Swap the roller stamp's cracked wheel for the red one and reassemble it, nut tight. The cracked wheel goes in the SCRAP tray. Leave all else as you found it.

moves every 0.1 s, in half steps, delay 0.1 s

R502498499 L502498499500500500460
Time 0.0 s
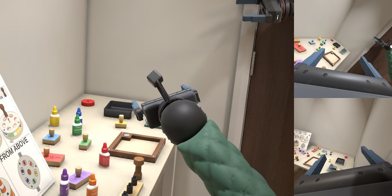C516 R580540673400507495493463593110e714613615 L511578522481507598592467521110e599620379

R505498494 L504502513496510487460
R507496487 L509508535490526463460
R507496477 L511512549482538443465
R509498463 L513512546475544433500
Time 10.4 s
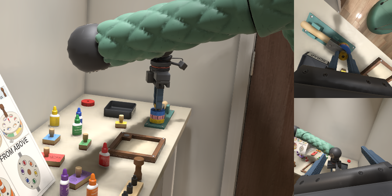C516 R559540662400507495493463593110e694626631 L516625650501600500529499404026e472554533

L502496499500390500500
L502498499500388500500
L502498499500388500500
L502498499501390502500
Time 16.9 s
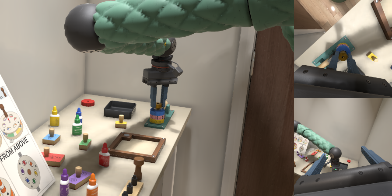C516 R559540662400507495493464593110e694626631 L516625650500600499415499447026e469542536

L499498498502386499500
L501498497502388499500
L501498497500386500500
L501496497500386500500
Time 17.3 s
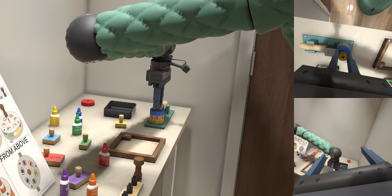C516 R559540662400507495493463593110e694626631 L516625651500600500479500402026e470548535

L501496497502384499500
L501496497502386499500e515542493
L499496498501388502500
L499498498500388500500
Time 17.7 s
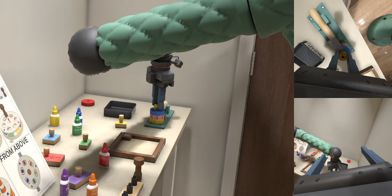C516 R559540662400507495493464593110e694626631 L516625650500600500557499418026e472555533

L499496498501386502500
L499496498501384502500
L501496497501386502500
L499498498503388501500
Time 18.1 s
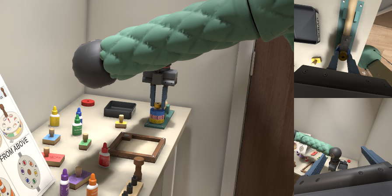C516 R559540662400507495493464593110e694626631 L516625651500600500599500483026e475562531

L499498498501384502500
L499496498500384500500
L499498498500386500500
L499498496500386500500e532550501
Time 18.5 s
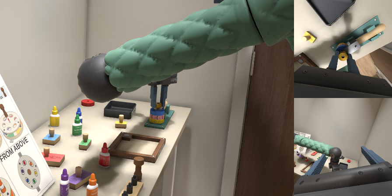C516 R559540662400507495493464593110e694626631 L516625651500600500580500560026e479570530

L499498496501386502500
L501498497501386502500
L501496497500386500500
L501498497500388500500
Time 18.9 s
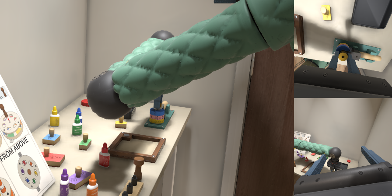C516 R559540662400507495493464593110e694626631 L516625651500600500513500599026e484580528

L499496498500384500500
L501498497500392500500
L501498497500430500500
L501498497500472500500
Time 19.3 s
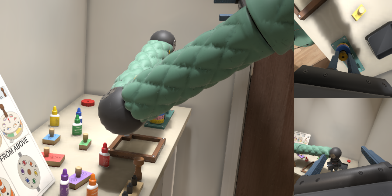C516 R559540662400507495493464593110e694626631 L516625650500600500441500580026e492589528

hold
hold
L499498498502502499512
hold
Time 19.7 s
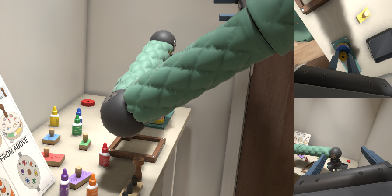C516 R559540662400507495493464593110e694626631 L516625650500600499436500577026e493591528

hold
L501496497500500500500
L501496497500506500500
L501496497500544500500
L499496496500586500500
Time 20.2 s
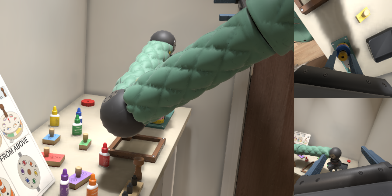C516 R559540662400507495493464593110e694626631 L516625651500600500438500578038e493591528

L499496496500608500500
L499496496500614500500
L501498497500614500500
L501496497500616500500
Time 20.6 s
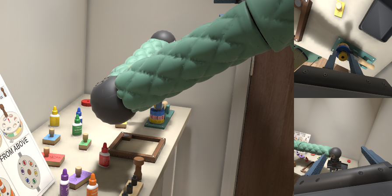C516 R559540662400507495493463593110e694626631 L516625651500600500501500600038e486582529

L499496496499614498500
L499496498501614497500
L501498497502614499500
L501498497500616500500
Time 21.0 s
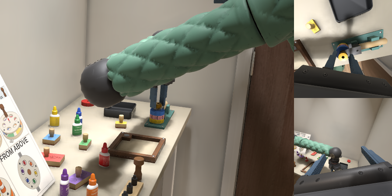C516 R559540662400507495493464593110e694626631 L516625651500600500573500569038e480572529

L499496496500612500500
L499496496500612500500
L501496497499614498500e489472512
L502496499499616498500
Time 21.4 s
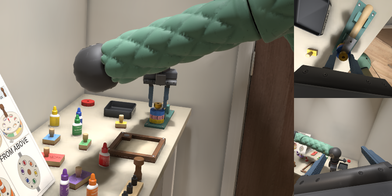C516 R559540662400507495493464593110e694626631 L516625650500600500600500495038e475564531

L501498497500614500500
L499496498502614499500
L501496497502612499500
L501496496500612500500
